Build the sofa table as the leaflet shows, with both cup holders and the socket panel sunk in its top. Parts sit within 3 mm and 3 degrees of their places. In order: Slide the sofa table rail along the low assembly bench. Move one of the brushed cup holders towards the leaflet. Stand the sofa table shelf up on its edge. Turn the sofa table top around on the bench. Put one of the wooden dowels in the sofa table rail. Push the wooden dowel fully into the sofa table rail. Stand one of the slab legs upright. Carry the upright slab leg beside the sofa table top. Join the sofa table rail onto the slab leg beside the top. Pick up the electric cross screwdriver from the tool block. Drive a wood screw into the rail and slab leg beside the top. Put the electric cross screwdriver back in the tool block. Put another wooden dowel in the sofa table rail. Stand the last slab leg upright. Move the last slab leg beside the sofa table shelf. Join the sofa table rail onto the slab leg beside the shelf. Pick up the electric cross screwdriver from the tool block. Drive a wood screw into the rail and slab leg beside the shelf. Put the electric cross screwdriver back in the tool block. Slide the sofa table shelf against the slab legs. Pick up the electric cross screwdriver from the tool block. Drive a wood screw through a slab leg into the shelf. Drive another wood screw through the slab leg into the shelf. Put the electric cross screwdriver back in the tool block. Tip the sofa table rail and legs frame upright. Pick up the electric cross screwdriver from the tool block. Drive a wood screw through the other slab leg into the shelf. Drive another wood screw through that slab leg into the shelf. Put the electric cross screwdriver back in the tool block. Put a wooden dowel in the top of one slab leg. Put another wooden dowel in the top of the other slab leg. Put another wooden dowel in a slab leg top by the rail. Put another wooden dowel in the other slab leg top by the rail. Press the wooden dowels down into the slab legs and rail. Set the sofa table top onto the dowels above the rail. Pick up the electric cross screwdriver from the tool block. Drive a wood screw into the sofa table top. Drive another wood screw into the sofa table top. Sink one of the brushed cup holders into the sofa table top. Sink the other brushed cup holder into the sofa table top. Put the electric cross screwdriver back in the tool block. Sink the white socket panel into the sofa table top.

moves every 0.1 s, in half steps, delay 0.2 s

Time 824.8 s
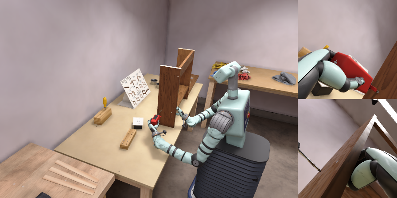C528 R553725629407510535491400504012t508527603i517551605m502552605e657734654 L517726589533488594590533472034t525483604i516433606m503440604e587745505

hold
hold
hold
hold
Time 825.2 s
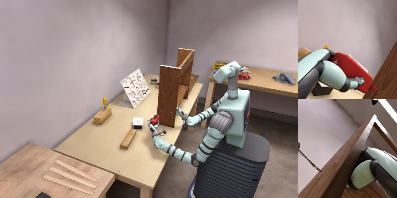C528 R553725629407510535491400504012t508527603i517551605m502552605e657734654 L517726589533488594590533472034t525483604i516433606m503440604e587745506

L512494516
hold
L512494516
hold
